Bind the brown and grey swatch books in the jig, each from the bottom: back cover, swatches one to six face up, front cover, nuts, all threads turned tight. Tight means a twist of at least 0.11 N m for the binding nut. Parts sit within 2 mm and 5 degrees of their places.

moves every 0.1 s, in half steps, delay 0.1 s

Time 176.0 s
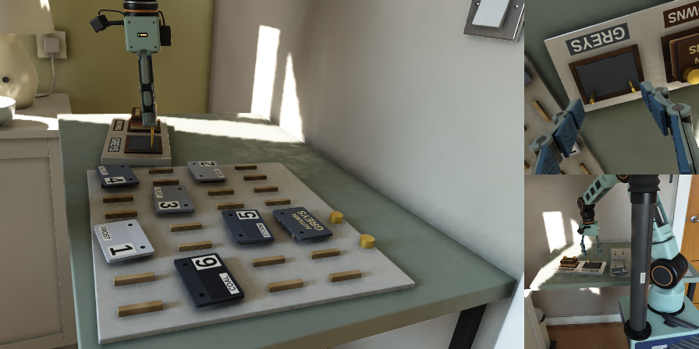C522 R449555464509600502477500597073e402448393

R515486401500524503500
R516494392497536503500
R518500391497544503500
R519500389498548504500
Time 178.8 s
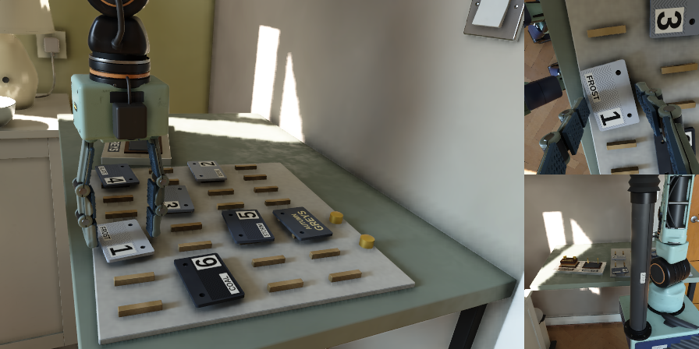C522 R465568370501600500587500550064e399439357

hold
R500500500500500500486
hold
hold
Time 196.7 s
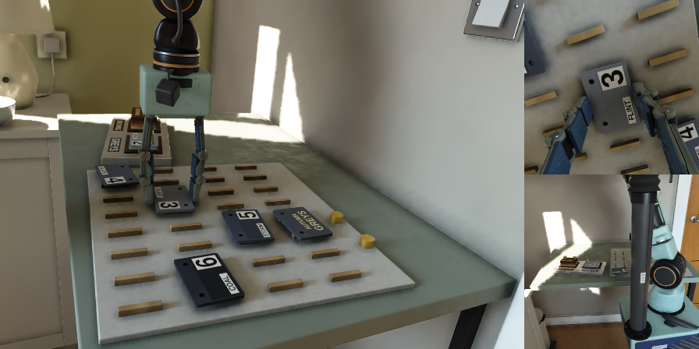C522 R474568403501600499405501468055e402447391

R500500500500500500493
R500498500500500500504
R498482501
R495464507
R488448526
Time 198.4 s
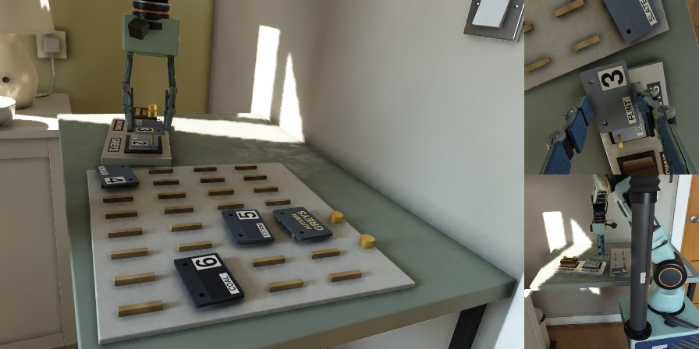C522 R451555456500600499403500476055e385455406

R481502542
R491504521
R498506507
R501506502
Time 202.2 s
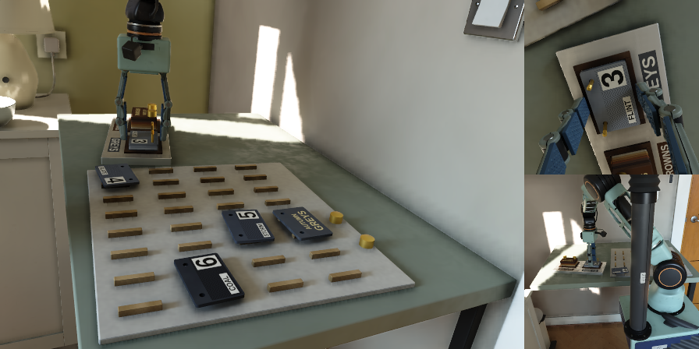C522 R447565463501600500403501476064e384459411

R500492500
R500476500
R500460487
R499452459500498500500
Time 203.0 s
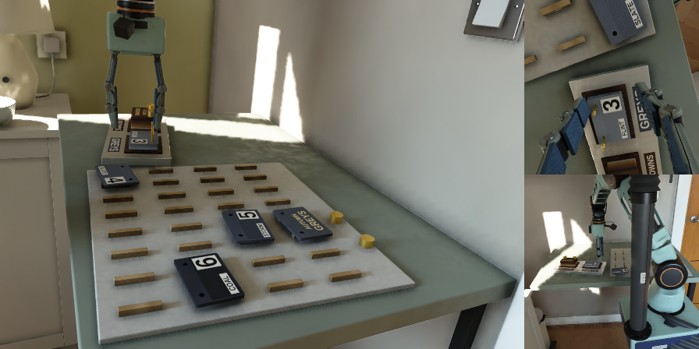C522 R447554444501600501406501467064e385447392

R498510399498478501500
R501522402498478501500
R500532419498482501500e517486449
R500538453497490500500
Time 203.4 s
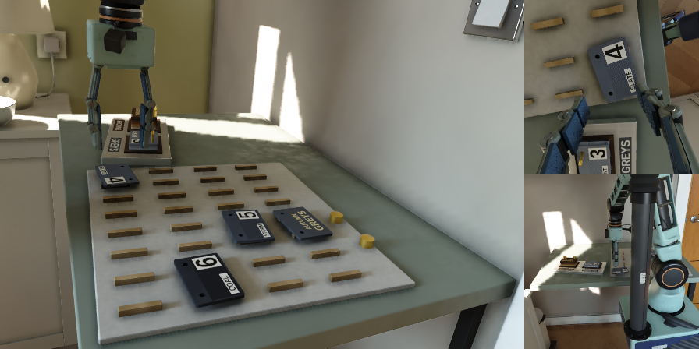C522 R447559424500600501412500453064e390441375

R499532480497496500500
R499516493
R499504498500500500500
R500500500
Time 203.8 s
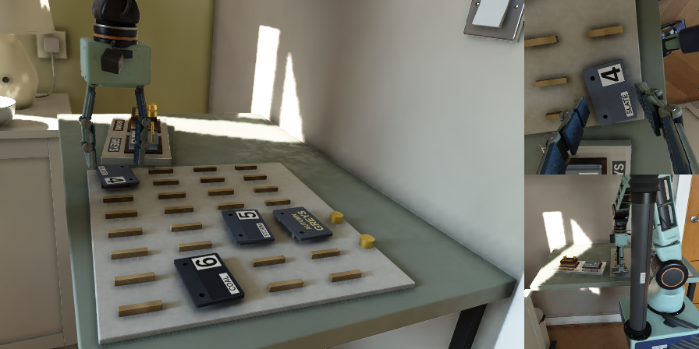C522 R447563421500600500413500451064e390442377

hold
hold
R500510503500500497500
R501520504
R501524502499500498500
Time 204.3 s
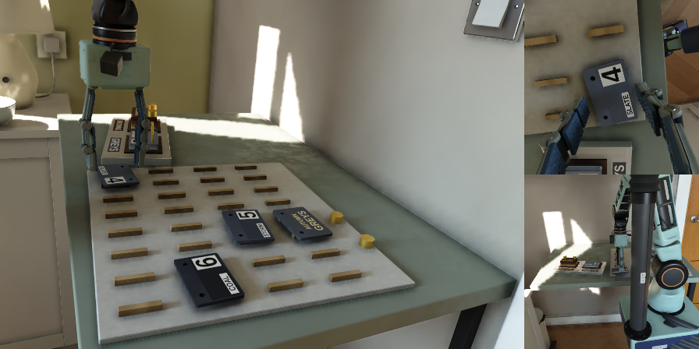C522 R447564421501600500413501451064e390442377

R502520499
R500512500
hold
hold
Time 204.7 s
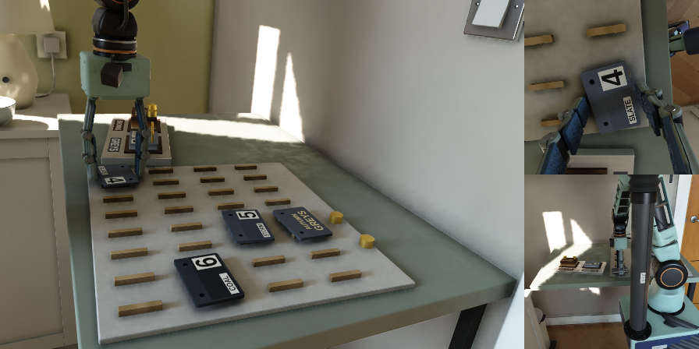C522 R447568421501600499413501451064e389443382

R500498500500500500485
hold
R500500500
hold
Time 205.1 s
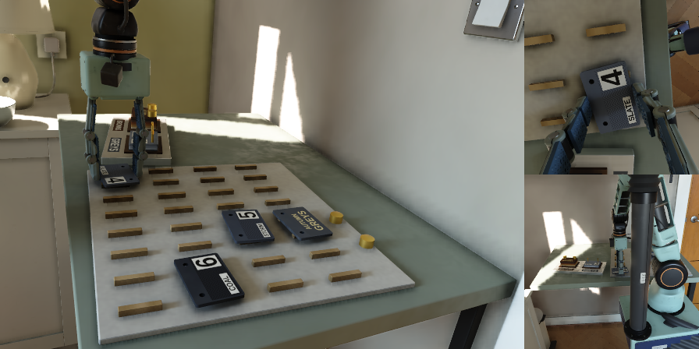C522 R447568421501600499413501451055e389443382

hold
R500500500500500500493
R500498500500500500504
R498484501
R500466506
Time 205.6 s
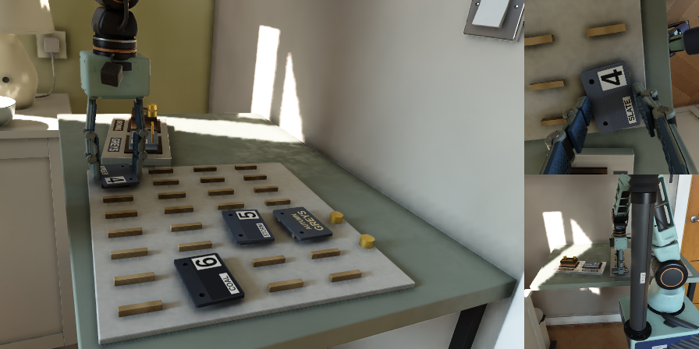C522 R447567421501600499413501451055e389443382

R501448526500504500500
R500442550500510500500
R500456574498516501500
R500476589500518500500
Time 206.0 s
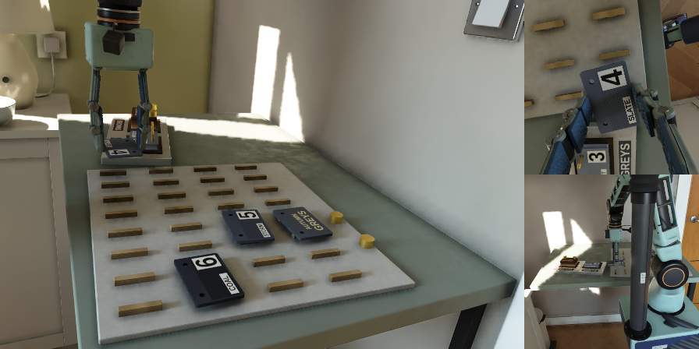C522 R447556429501600500410501456055e389442378

R502492598500518500500
R501498597501518502500
R502500595503518500500
R501502588503518500500
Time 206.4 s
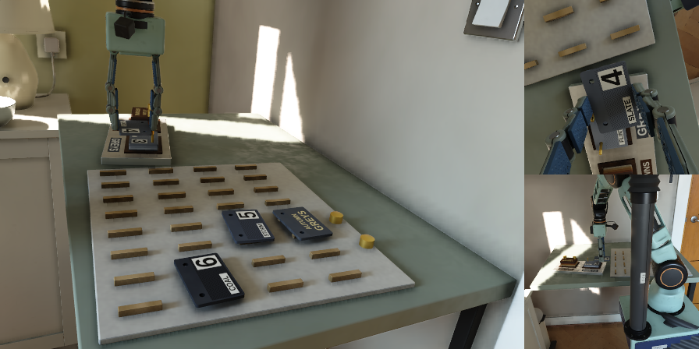C522 R447554450500600499405500469055e385449396

R500502571503512500500
R502504548503506500500
R501504523
R500506506
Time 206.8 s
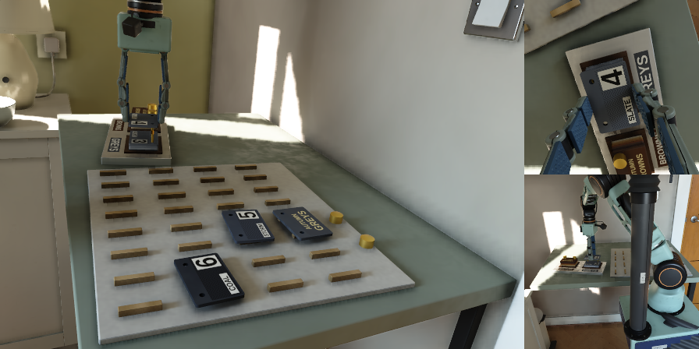C522 R447555463500600500403500476055e384456407

R500506500
R500504500
R500504500
hold
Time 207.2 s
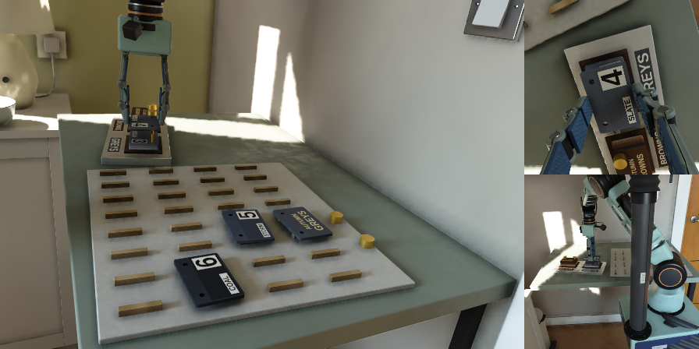C522 R447556464500600500403500476055e385456408

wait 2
R500502500
R500504500497500500500e492506509
R500506500
R500508500
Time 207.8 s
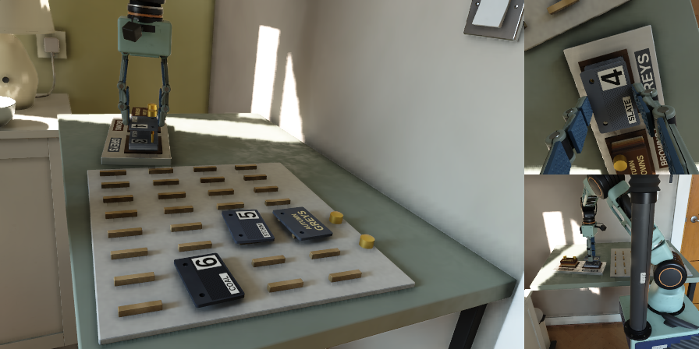C522 R447557464500600499403500476055e384457410

R502510499
R500512500
R498512501
R500510500
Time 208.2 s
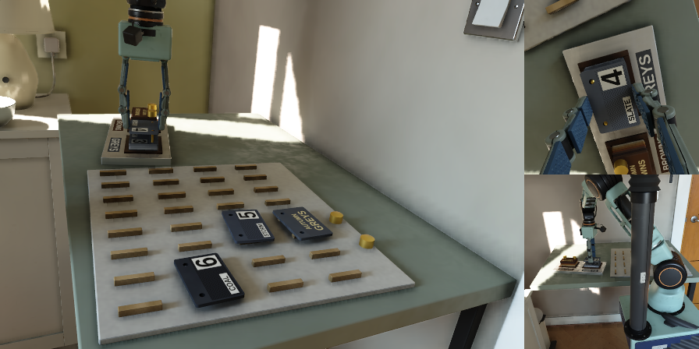C522 R447559464500600499403500476055e384458410

R500510500
R500512500
R500512500
R502512499502500499500
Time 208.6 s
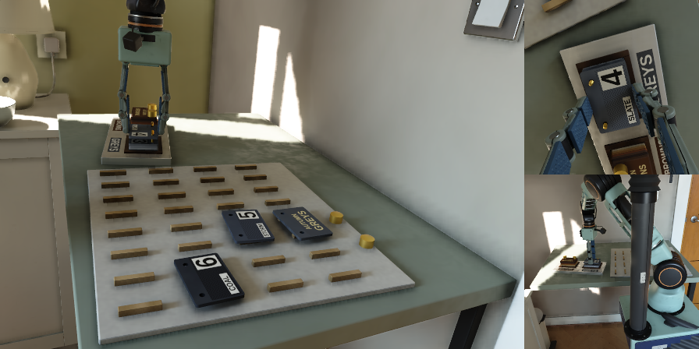C522 R447562464500600499403500476055e384459411

R502510499503500500500
R499508498
R500504500
hold
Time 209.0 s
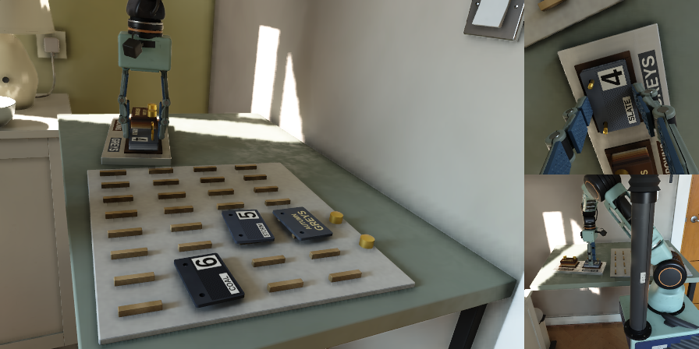C522 R447564463500600500403500476055e384459411

hold
R500502500500500500510
R500502500500500500509
R500502500
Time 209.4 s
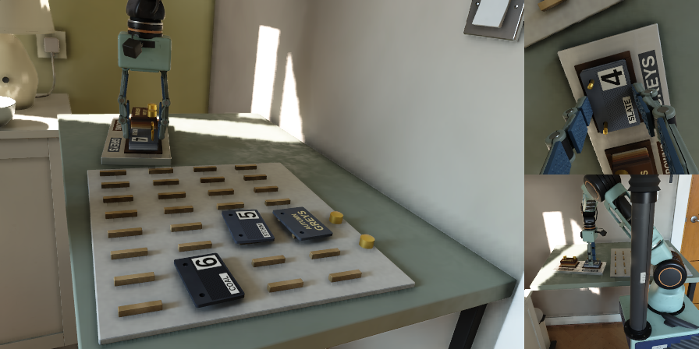C522 R447564463500600500403500476056e384459411

hold
R500494500
R503478497
R511466485
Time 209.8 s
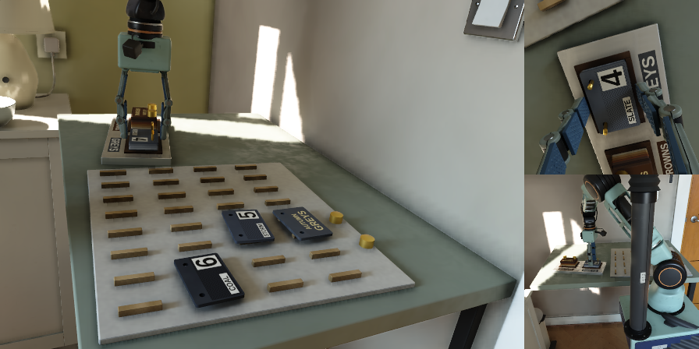C522 R447564463500600500403500476064e384459411

R532470457
R552480432
R562490419501498502500
R562498419
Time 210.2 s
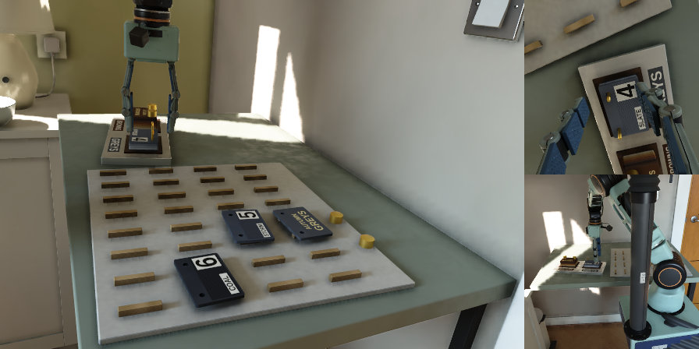C522 R454558455501600500403501476064e387455406

R562500416e528490484
R562500419499498498500e528494487
R562500419499496498500
R562500419
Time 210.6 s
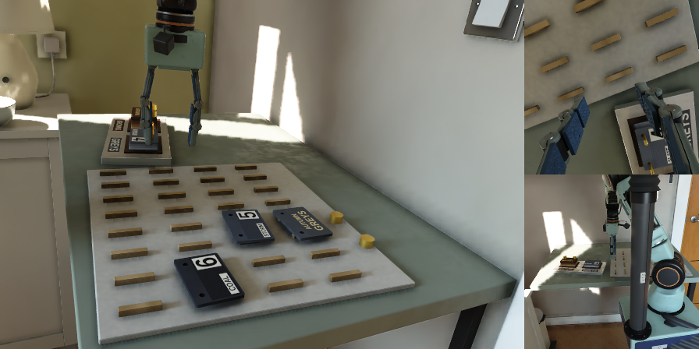C522 R467557436500600501403500475064e394452401

R564500417
R562500419499498498500
R561500420499496498500
R562502419
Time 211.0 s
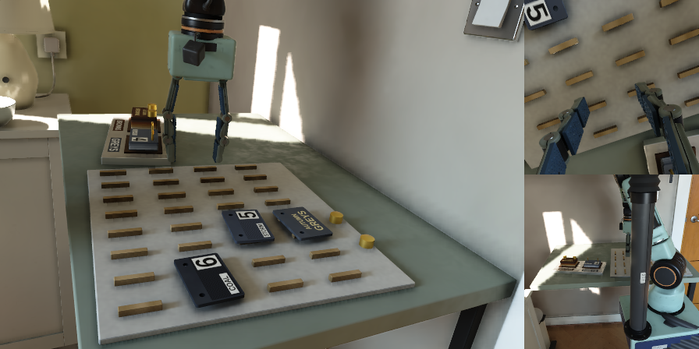C522 R483557416500600500404500472064e405451397

R565504419500498500500
R565504419
R562508421499498498500
R554516428e551520504
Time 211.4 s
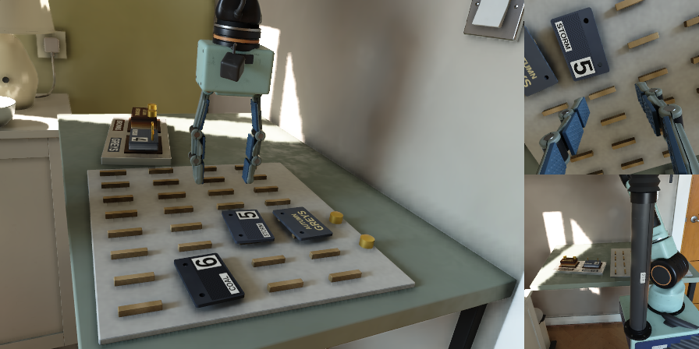C522 R495558400499600501404500471064e414452395

R540522451
R524522469
R510512487
R503504497
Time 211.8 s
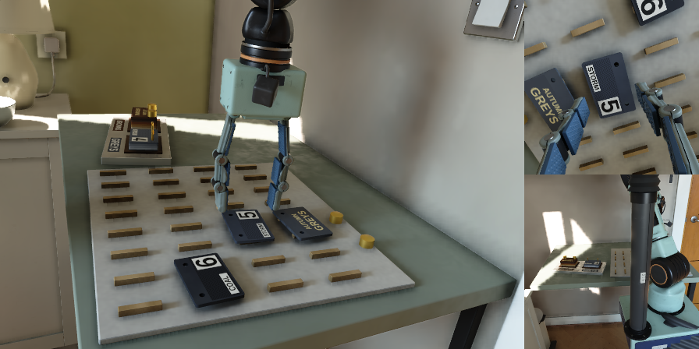C522 R503562388499600500404499470064e424456396

hold
hold
R499514498499498498500
R497526497
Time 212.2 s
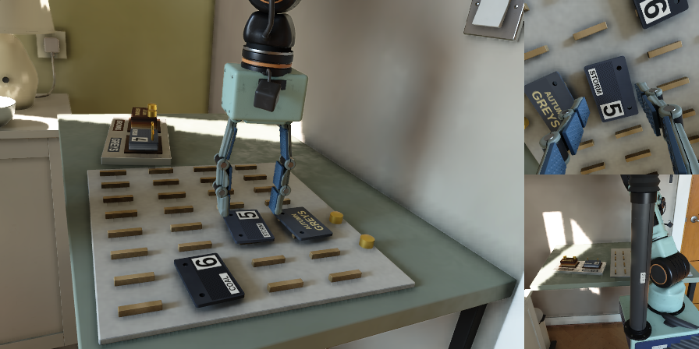C522 R504563387500600500404500470064e424456396

R499528498497500500500
R500522497499500498485
R500512500500500500500
hold
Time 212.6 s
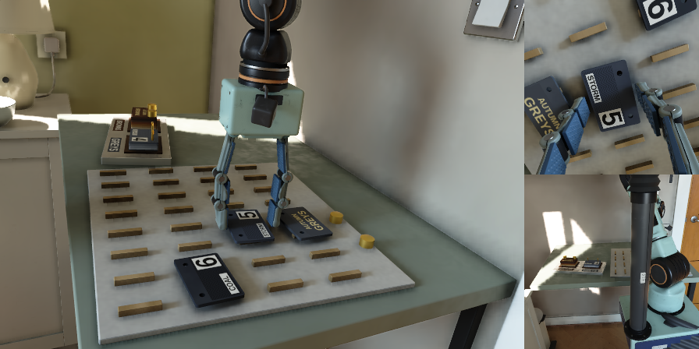C522 R504568387501600499405500469064e425458398

hold
hold
R500500500500500500493
R500498500500500500504
R498482501
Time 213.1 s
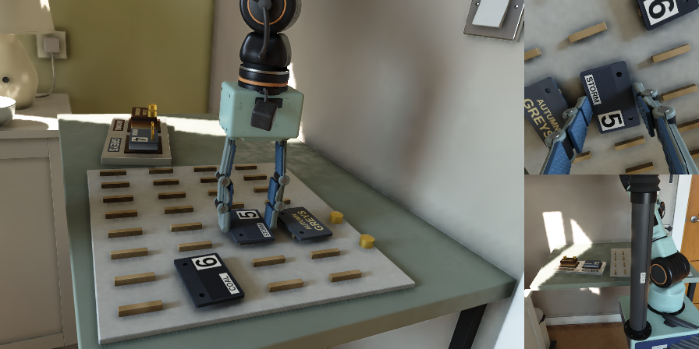C522 R504568387500600499405500470055e425458398

R495462507500496500500
R484446521500484500500
R472444535500470500500
R459456551500448500500
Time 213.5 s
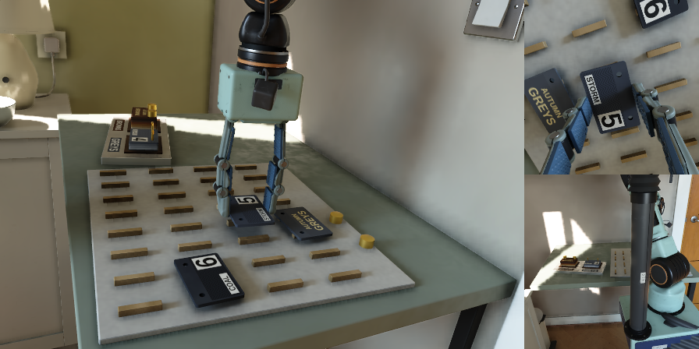C522 R502561389501600499406500465055e421455395

R452476561500430500500
R449490567500418500500
R448496568501412502500
R449500567501410502500e476490487
